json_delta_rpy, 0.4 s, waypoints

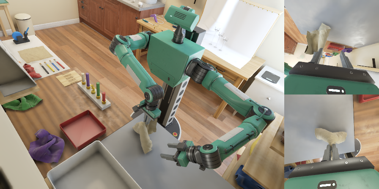R 523 233 986, 0 -1 -100, -3 -100 1, 6. L 580 421 999, 15 -75 -65, 98 19 0, 60. Base. Camera 1036 571 1727, -58 -46 -67, -71 69 14

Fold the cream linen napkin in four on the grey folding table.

{"right": {"position": {"x": 3.7, "y": -6.3, "z": 58.1}, "rotation": {"roll": 0.1, "pitch": 0.0, "yaw": 0.0}, "grip": 0.05}, "left": {"position": {"x": 7.5, "y": -15.9, "z": 10.3}, "rotation": {"roll": -3.3, "pitch": -0.8, "yaw": 0.0}}, "base": {"forward": 0.0, "left": -0.1, "turn_left": 0.0}}
